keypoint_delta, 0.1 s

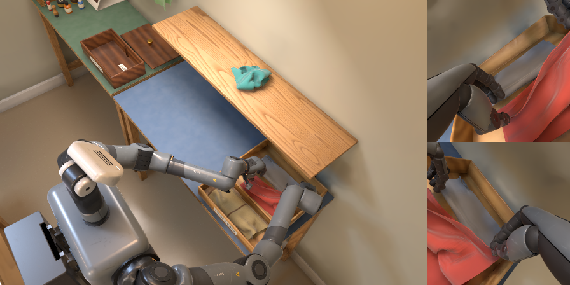R 405 1333 657, -5 100 2, 41 0 91, 0, tips 16 43 124, 24 50 124, 6 50 126, -13 47 121. L 250 1366 777, 15 99 5, -77 15 -63, 27, tips 16 -25 123, 25 -69 126, 6 -69 125, -14 -67 121. Base. Camera 2259, 4 82 57, 100 -5 0

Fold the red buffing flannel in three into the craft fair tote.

R500500500t506533483i499483491m500487493r500500500 L499500493496500496501500503t500502500i500497500m500499499r499496499 B500500500
